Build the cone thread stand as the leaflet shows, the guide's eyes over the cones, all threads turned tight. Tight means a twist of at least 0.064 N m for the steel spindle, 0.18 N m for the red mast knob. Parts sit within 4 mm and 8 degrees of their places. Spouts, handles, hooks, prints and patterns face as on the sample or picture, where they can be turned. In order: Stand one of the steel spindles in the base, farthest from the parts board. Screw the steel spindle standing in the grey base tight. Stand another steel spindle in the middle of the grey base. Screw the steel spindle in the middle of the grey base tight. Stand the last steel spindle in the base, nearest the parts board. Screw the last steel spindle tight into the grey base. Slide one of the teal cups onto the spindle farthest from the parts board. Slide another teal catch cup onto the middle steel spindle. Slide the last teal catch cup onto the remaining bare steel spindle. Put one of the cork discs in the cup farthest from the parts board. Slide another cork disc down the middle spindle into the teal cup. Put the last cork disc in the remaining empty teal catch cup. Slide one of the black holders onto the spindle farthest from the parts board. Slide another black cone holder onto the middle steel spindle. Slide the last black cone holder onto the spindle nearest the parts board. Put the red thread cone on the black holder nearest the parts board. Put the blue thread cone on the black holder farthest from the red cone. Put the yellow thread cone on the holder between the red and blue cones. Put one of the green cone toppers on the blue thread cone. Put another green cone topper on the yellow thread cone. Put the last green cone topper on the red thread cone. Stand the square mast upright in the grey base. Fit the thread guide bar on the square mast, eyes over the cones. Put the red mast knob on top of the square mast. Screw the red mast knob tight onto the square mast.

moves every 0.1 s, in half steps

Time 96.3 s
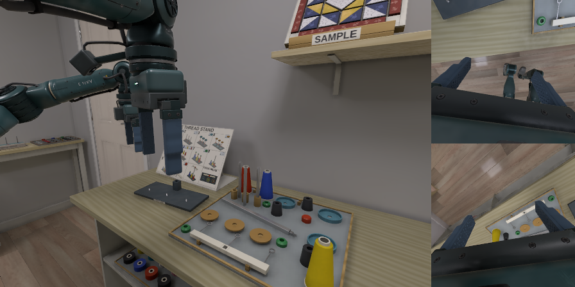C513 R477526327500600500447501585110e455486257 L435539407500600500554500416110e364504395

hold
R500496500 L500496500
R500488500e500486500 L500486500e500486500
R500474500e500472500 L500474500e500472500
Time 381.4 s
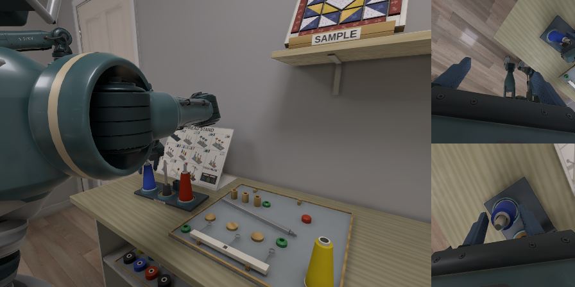C513 R425580465477593529577499564056e491509399 L353501462500600500598500480110e313466403

R517430483
R536422468
R551424451500498500500
R563436440
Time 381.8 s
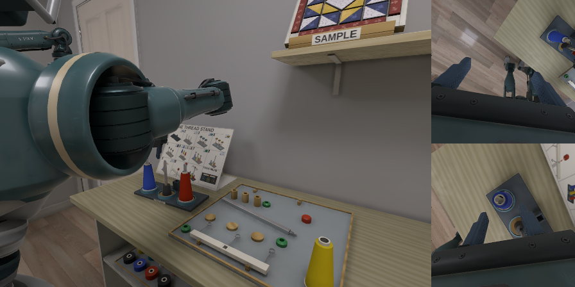C513 R432564458477593529577499564056e501500393 L353501462500600500598500480110e313466403

R570454431500500500505e577464442
R577470427
R580480424
R581488425497498500500
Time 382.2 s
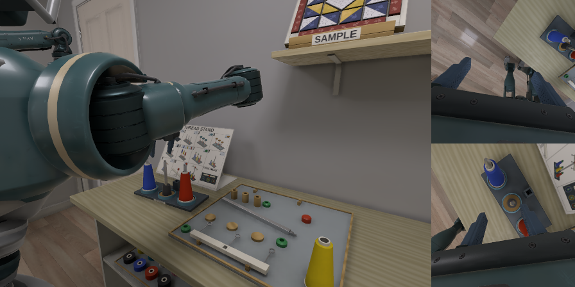C513 R448556443477593530577499564061e518495379 L353501462500600500598500480110e313466403

R581494425
R581500422
R581504422
R583508423500498500500e551514390
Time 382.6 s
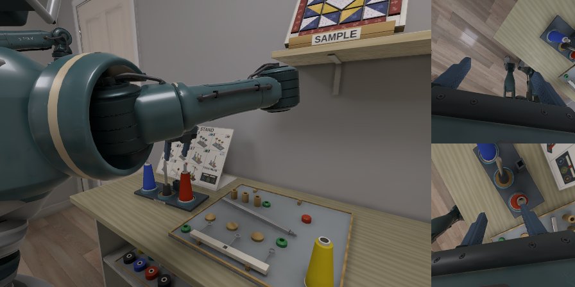C513 R465555426476593529576500564061e532498359 L353501462500600500598500480110e313466403

R583510423
R580512424
R580514424498500499500
R580516424
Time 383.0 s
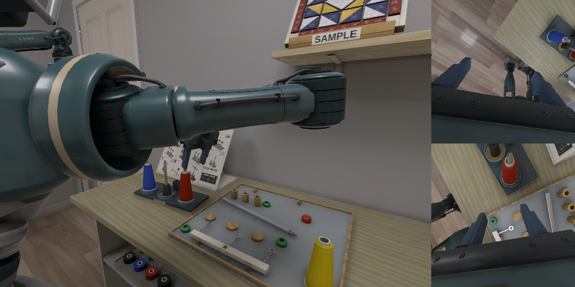C513 R483557410476593529576500565061e540503333 L353501462500600500598500480110e313466403

R581516425
R581516425498498499500
R581516425
R580518424
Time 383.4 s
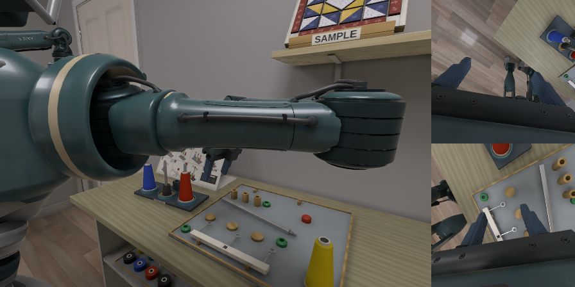C513 R500560394475593529575500566061e538511307 L353501462500600500598500480110e313466403

R580518424
R580518426e458526408
R580518426e456526422
R579518425e456522432
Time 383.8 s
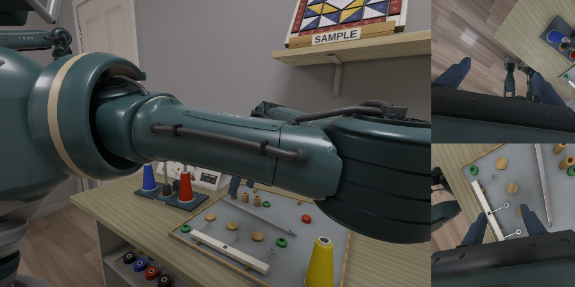C513 R517564377475593529575500566061e529516286 L353501462500600500598500480110e313466403

R580518424498498499500e458518442
R579516425e461516453
R580516426
R580514426
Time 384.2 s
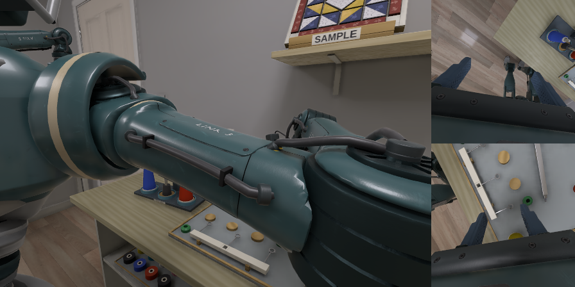C513 R534568361475593528575500566061e520520275 L353501462500600500598500480110e313466403

R579514425e479504479
R570512431500498500500e485508487
R561510442
R547506459
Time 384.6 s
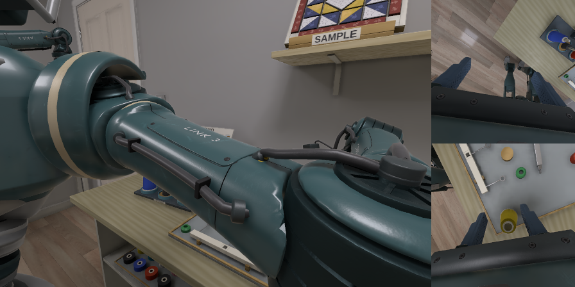C513 R550570346474592528574500567061e517521272 L353501462500600500598500480110e313466403

R531504471
R516502485
hold
hold
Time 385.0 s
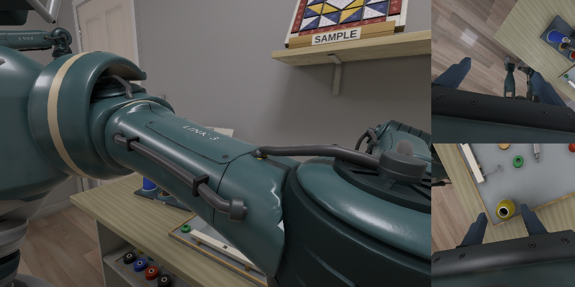C513 R554571342475593528574500567061e517520271 L353501462500600500598500480110e313466403

hold
hold
R496514505
R493530508
R495546506e500512503
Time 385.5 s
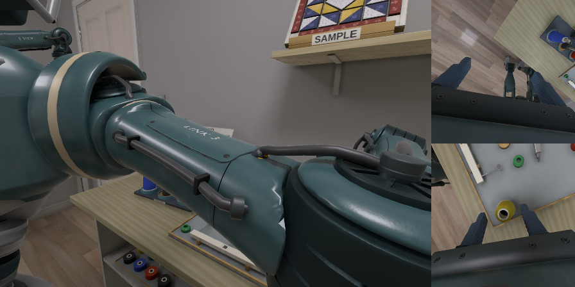C513 R553574343475593528574500567061e517520272 L353501462500600500598500480110e313466403

R497554503e502512504
R500550500e502510504
R500536500498500499500e502508504
R500522500
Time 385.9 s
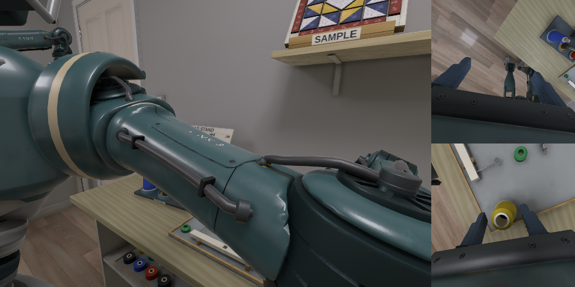C513 R553584343475593528574500567061e517523272 L353501462500600500598500480110e313466403

R500512500
hold
hold
R502500501500500500494
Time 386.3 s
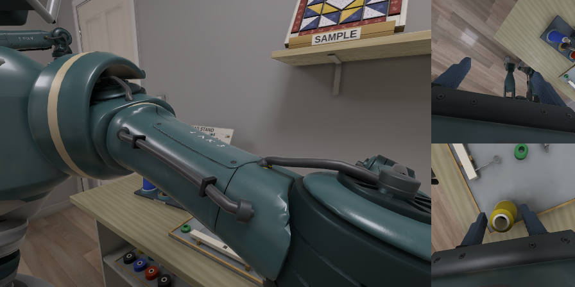C513 R553586343475593527574500567061e517523273 L353501462500600500598500480110e313466403

hold
R500500500500500500494
hold
R500500500500500500494
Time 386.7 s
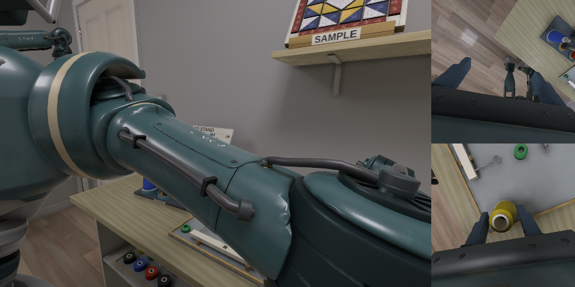C513 R553586343475593527574500567051e517523273 L353501462500600500598500480110e313466403

hold
R500500500500500500494
hold
R500500500500500500494
hold
R500500500500500500494
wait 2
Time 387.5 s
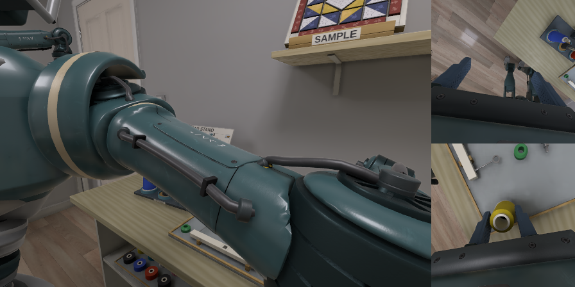C513 R553586343475593527574500567042e517523273 L353501462500600500598500480110e313466403

R500488500
R497474500
R489460509500502500500
R480448520500504500500
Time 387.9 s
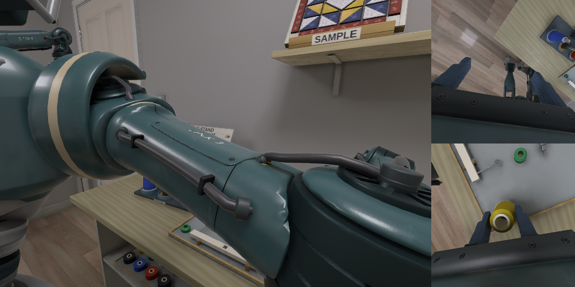C513 R552581344476593528575500567042e517521272 L353501462500600500598500480110e313466403

R464442535500506500500e502498501
R448442550502508501500
R439444561502510501500
R434448567500510500500
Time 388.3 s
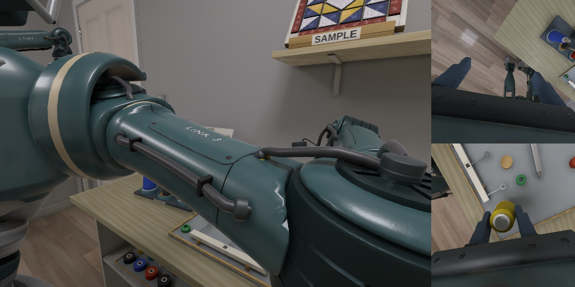C513 R542568354477593529578500562042e518520273 L353501462500600500598500480110e313466403

R431454570500512500500e523492523
R430456571502512501500e529494533
R428458573502512501500e536492544
R427462574500512503500e540488548
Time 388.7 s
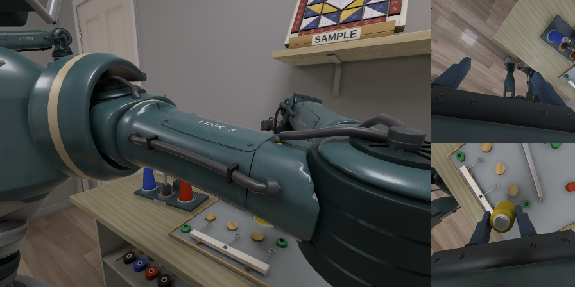C513 R527559370480593531583500555042e524518279 L353501462500600500598500480110e313466403

R427464574502512501500e542484561
R427464574502512501500e545482571
R427466574500514500500
R427468574500514500500
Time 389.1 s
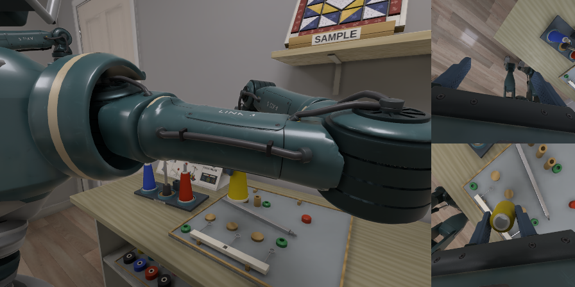C513 R511551386483593533588500547042e534513295 L353501462500600500598500480110e313466403

R427472574502512501500
R426472576502512501500
R424474575502512501500
R424474577502514501500
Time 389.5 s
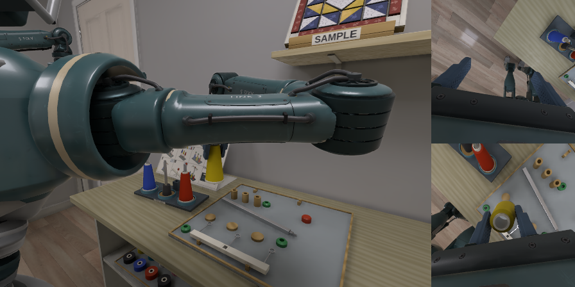C513 R495545402486593534592499539042e540506319 L353501462500600500598500480110e313466403

R424476577500514503500e498458621
R424478575499512502500
R426482576500512500500
R423486576502514501500
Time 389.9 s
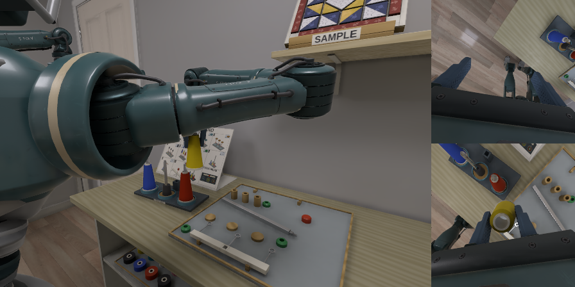C513 R479541419489593535595500530042e537497346 L353501462500600500598500480110e313466403

R422490578502514501500
R423492576502512501500
R432500568500510500500e445478587
R443510559500510500500e450484570
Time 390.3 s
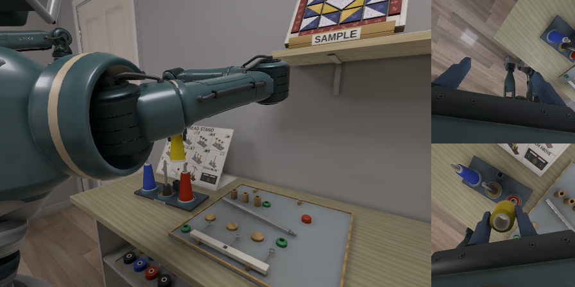C513 R463540435492593536598500521042e526492368 L353501463500600500598500480110e313466403

R460516542
R475516526502504501500
R489510512
hold
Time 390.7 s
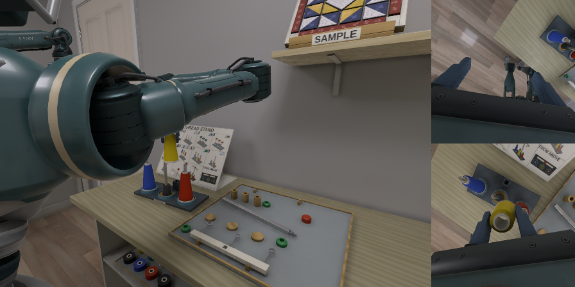C513 R456543441494593537599500517042e520492376 L353501462500600500598500480110e313466403

R500500500
hold
R497500503
R482500521
R466502539500500497500
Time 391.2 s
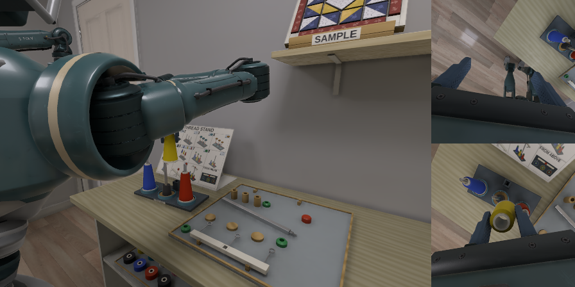C513 R455543443493593537599500517042e518492378 L354501462500600500598500480110e313466403

R461504545
R465506541498500499500
R479508527
R491510513
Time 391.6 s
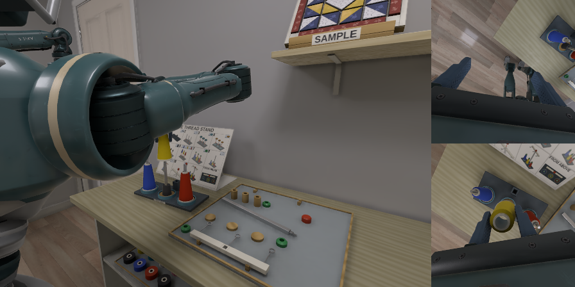C513 R448545452495593536599499517042e510492386 L353501463500600500598500480110e313466403

R498514506
R499518502
R498522499
R501526498
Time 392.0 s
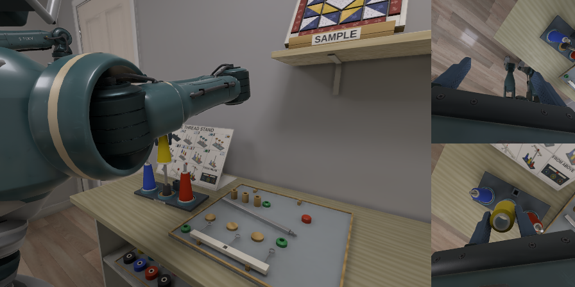C513 R447548452495593536599499517042e510494386 L353501462500600500598500480110e313466403

R503540500
R500556500
R500572500
R499580502e496532507
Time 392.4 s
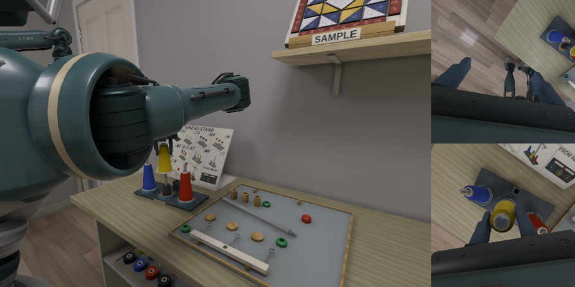C513 R447560452495593536599499517042e510500387 L353501462500600500598500480110e313466403

R502582501
R502582501
R500578500
R500566500
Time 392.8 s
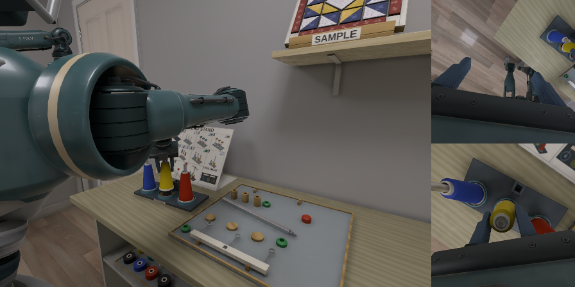C513 R448578452495593536598499517042e509508389 L353501462500600500598500480110e313466403

R500540500
R500516500500502500514
hold
hold
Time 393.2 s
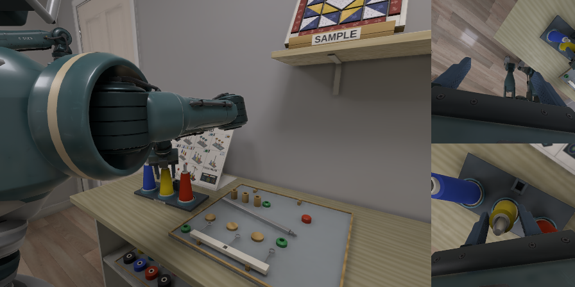C513 R448583452495593536599499517055e508511389 L353501462500600500598500480110e313466403

hold
hold
hold
R500484500
R500464500
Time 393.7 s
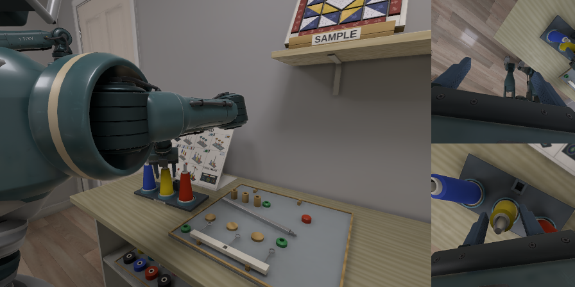C513 R448581452495593536599499516056e508511389 L353501463500600500598500480110e313466403

R503442497
R509426492e512454489
R526416480e527448475
R544418464498504499500e544458459
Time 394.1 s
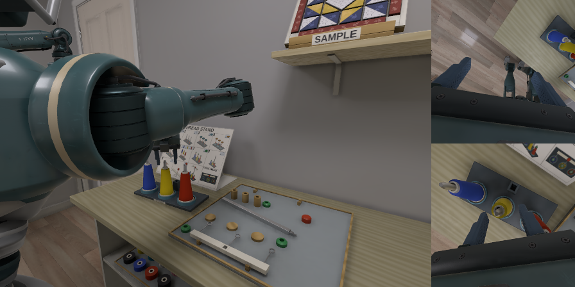C513 R451565449495593536599499516056e512502386 L353501463500600500598500480110e313466403

R563436452497506500500e558474442
R577460442497508500494e565484429
R585482436500508500500e567496417
R588498433498508499494e563506412
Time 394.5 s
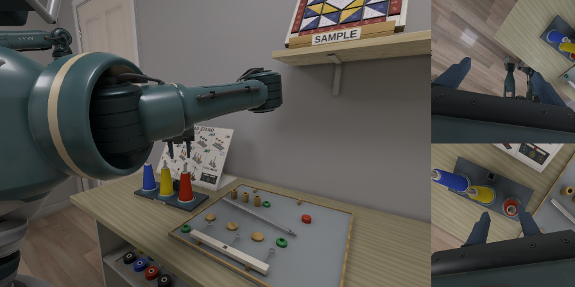C513 R468557436497593536599499510045e525498371 L353501462500600500598500480110e313466403

R588510433497508500500e556512408
R588520436497508500500e549514405
R588526436497508500500
R585528436497508500500
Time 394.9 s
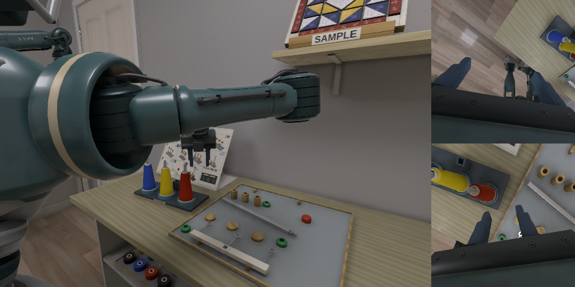C513 R487561422499594534600500504044e536501350 L353501462500600500598500480110e313466403

R585532436497508500500
R584536438498508499500
R584536438498508499500
R584538438497508500500
